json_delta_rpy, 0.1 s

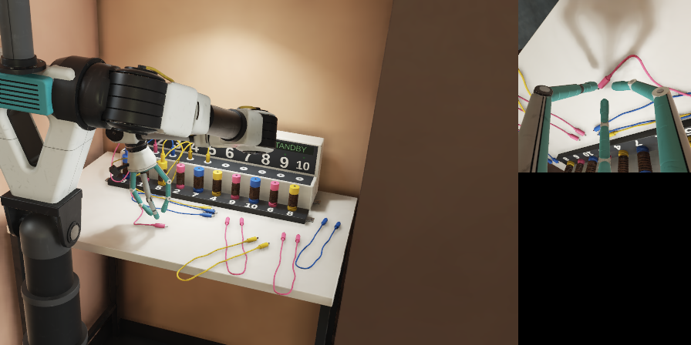R 421 -71 50, 7 -25 -97, 92 38 -4, 27, tips 0 -20 199, 17 10 200, -17 10 199. Base. Camera -886 -646 864, 88 19 -43, 25 -97 8

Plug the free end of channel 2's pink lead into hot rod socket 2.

{"arm": {"position": {"x": -0.1, "y": -1.4, "z": -10.7}, "rotation": {"roll": -0.2, "pitch": 0.0, "yaw": -2.5}}}
